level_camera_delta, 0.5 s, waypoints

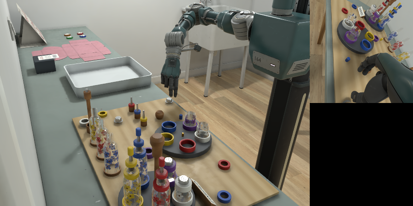R 85 522 1104, 0 100 0, -16 0 -99, 47, tips 15 16 124, 24 78 125, 6 78 125, -10 40 66, -21 39 60. Base. Camera 621, 0 47 88, 100 0 0

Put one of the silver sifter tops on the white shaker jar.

R483536553500500500501t500500500i500500501m500500500r500500500l500500500
